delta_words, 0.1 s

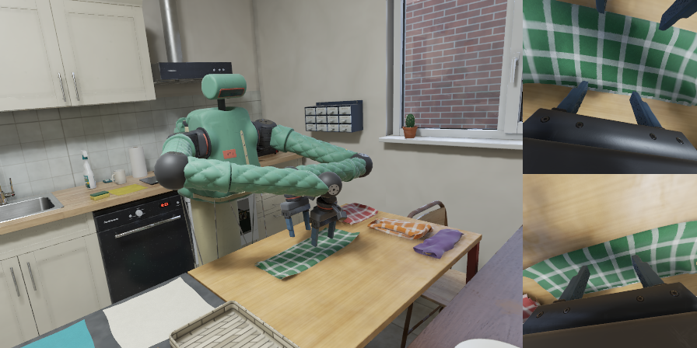R 177 509 1093, -11 98 14, -78 0 -63, 76. L 107 513 1191, 11 98 -14, -78 0 -63, 76. Base. Camera 707, -2 23 97, 100 8 0

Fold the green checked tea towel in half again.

R left 2 down 24 away 6 cw 1 L left 1 down 21 near 11 tipaway 0 B500500500
